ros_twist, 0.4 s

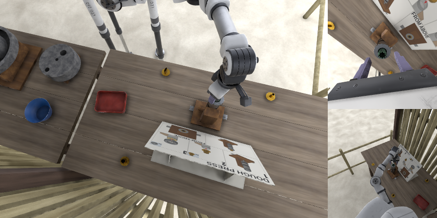R 713 363 249, -1 -1 -100, 59 -81 0, 66. Base. Camera 939 178 901, -29 -3 -96, 11 99 -6

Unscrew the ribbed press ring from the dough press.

twist: {linear: {x: 0.004, y: 0.003, z: -0.097}, angular: {x: 0.00, y: 0.00, z: -0.35}}
gripper: {position: 0.066}
cmd_vel: {linear: {x: 0.000, y: 0.000}, angular: {z: 0.000}}
